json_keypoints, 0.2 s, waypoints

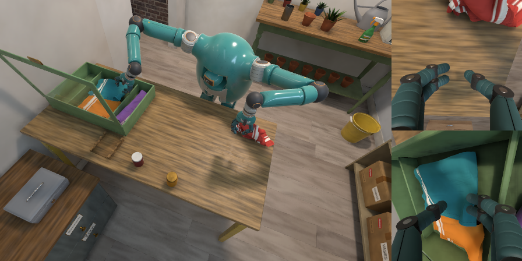R 457 -492 88, 10 -55 -83, -14 81 -56, 32, tips 0 -25 145, 12 24 147, -12 24 146. L 403 296 183, 0 0 -100, -18 98 0, 24, tips 0 21 146, 12 -20 146, -12 -20 147. Base. Camera 1080 342 1021, -53 -23 -81, -52 85 9
{"right": {"points": [444.2, -425.6, 186.7, 460.2, -513.1, 102.2, 452.8, -470.8, 72.9], "thumb": [0.0, -25.3, 145.4], "index": [11.5, 24.0, 146.7], "middle": [-11.5, 23.7, 146.3]}, "left": {"points": [403.5, 295.0, 303.4, 399.2, 317.4, 183.5, 407.2, 273.8, 183.3], "thumb": [0.0, 21.4, 145.6], "index": [11.5, -19.8, 146.2], "middle": [-11.5, -20.1, 146.5]}, "base": [0.0, 0.0, 0.000]}

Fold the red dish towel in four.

{"right": {"points": [442.3, -414.7, 200.4, 457.9, -501.6, 115.0, 450.3, -458.9, 86.1], "thumb": [0.0, -25.9, 145.7], "index": [11.5, 23.9, 146.8], "middle": [-11.5, 23.4, 146.4]}, "left": {"points": [403.4, 295.3, 303.4, 399.2, 317.6, 183.5, 407.1, 274.0, 183.3], "thumb": [0.0, 21.8, 145.7], "index": [11.5, -19.4, 146.7], "middle": [-11.5, -20.2, 146.5]}}
